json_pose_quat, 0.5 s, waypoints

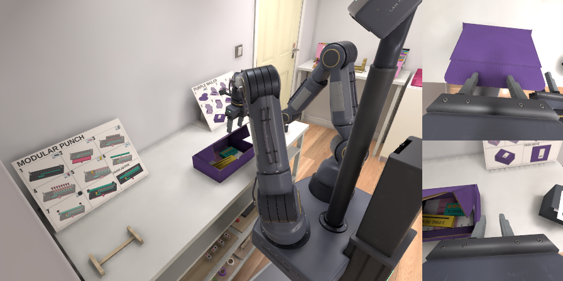R 500 -199 949, 73 5 -68, 10 -99 3, 30. L 474 -6 1062, 17 3 -98, 15 -99 0, 65. Base. Camera -223 629 1594, 69 -49 -54, -61 -79 -6
{"right": {"position": [0.500, -0.199, 0.949], "rotation": [0.006, -0.915, -0.054, -0.400], "gripper": 0.030}, "left": {"position": [0.474, -0.006, 1.062], "rotation": [0.007, -0.993, -0.074, -0.087], "gripper": 0.065}, "base": [0.000, 0.000, 0.000]}

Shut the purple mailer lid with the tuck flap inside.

{"right": {"position": [0.555, -0.233, 0.956], "rotation": [-0.031, -0.966, -0.107, -0.235], "gripper": 0.000}, "left": {"position": [0.451, -0.010, 1.030], "rotation": [0.006, -0.993, -0.080, -0.090]}, "base": [0.000, 0.000, -0.001]}
